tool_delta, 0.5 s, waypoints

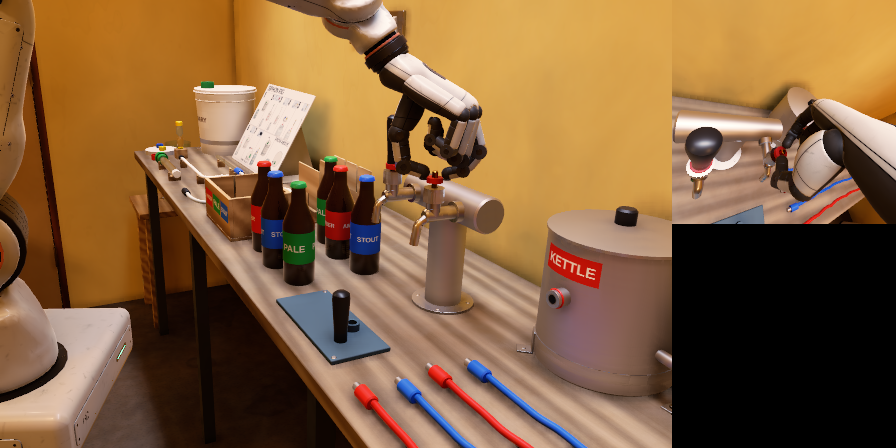R 155 222 888, 0 100 1, 99 0 -16, 7, tips 25 46 155, 26 84 156, 9 64 90, -15 61 79, -31 60 72. Base. Camera 467, 0 31 95, 100 -1 0

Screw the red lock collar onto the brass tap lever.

R501495502500500600493t501505498i500495498m500500500r500500500l501500501 B500500500
